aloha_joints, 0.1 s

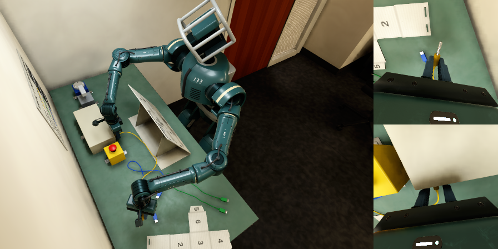R joints 93 23 -112 79 97 -69 54, 522 -115 46, 0 1 -100, -1 -100 -1, 31. L joints 82 42 -81 58 76 -86 59, 607 384 113, 11 10 -99, 69 -72 0, 13. Torso joints 335. Base. Camera 657 679 1089, -39 -48 -79, -83 56 6
[1.434, 0.740, -1.412, 1.013, 1.328, -1.495, 1.035, 0.11, 1.617, 0.405, -1.961, 1.381, 1.697, -1.210, 0.950, 0.29, 0.335, 0.000, 0.000, 0.000]

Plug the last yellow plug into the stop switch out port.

[1.422, 0.764, -1.409, 1.051, 1.326, -1.500, 1.101, 0.00, 1.643, 0.420, -1.950, 1.411, 1.700, -1.229, 0.957, 0.29, 0.335, 0.000, 0.000, 0.000]
